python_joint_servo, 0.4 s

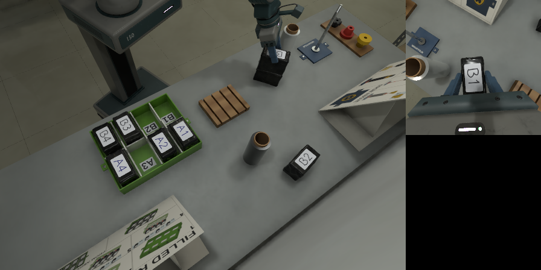R joints 13 47 43 109 96 -26 68, 614 195 135, 42 16 -90, 35 -94 0, 53. Torso joints 563. Camera 792 -460 741, -26 37 -89, 78 62 3
arm.servo_j([0.228, 0.825, 0.752, 1.897, 1.683, -0.461, 1.180])
arm.gripper.move(0.053)
torso.move(0.563)

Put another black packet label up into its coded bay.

arm.servo_j([0.263, 0.790, 0.788, 1.910, 1.745, -0.474, 1.122])
arm.gripper.move(0.041)
